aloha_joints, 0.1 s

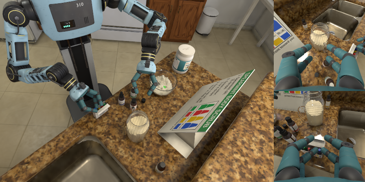R joints 14 25 -26 122 24 -65 100, 534 -80 1003, 71 42 -57, 51 -86 -1, 23, tips 19 -20 131, 19 20 131, -19 11 128, -19 -10 129. L joints 57 47 -51 105 62 -58 102, 603 118 1084, 61 -47 -64, -61 -79 0, 37, tips 19 26 131, 19 -27 131, -19 -27 131, -19 27 131. Torso joints 752. Base. Camera 954 -166 1681, -49 35 -80, 50 86 7
[0.989, 0.815, -0.893, 1.840, 1.074, -1.018, 1.777, 0.33, 0.019, 0.026, 0.131, 0.019, -0.027, 0.131, -0.019, -0.027, 0.131, -0.019, 0.027, 0.131, 0.241, 0.432, -0.457, 2.129, 0.418, -1.136, 1.740, 0.21, 0.019, -0.020, 0.131, 0.019, 0.020, 0.131, -0.019, 0.011, 0.128, -0.019, -0.010, 0.129, 0.752, 0.000, 0.000, 0.000]

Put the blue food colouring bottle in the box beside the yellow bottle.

[0.988, 0.815, -0.893, 1.840, 1.074, -1.018, 1.777, 0.49, 0.019, 0.036, 0.131, 0.019, -0.036, 0.131, -0.019, -0.036, 0.131, -0.019, 0.036, 0.131, 0.241, 0.433, -0.457, 2.129, 0.418, -1.136, 1.740, 0.21, 0.019, -0.020, 0.131, 0.019, 0.020, 0.132, -0.019, 0.010, 0.128, -0.019, -0.010, 0.128, 0.752, 0.000, 0.000, 0.000]
